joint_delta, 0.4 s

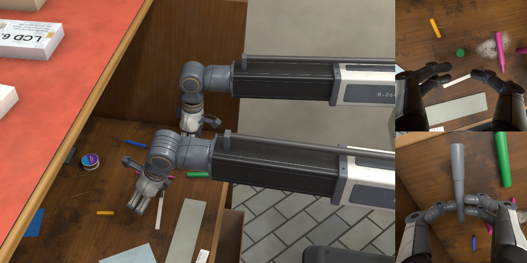R joints -4 87 221 1 -87 -75, 691 -118 27, 0 3 -100, 19 98 3, 8, tips 0 -14 130, 12 11 130, -12 11 130. L joints -2 89 222 10 -71 74, 767 109 59, 31 -18 -94, -28 -96 9, 31, tips 0 24 129, 12 -23 130, -12 -24 130. Torso joints 531. Camera 503 770 949, 14 -71 -69, -98 -19 0

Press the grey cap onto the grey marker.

R499477502485520483492t500514491i500489494m500488493 L478497519430491531501t500500499i500499500m500500500
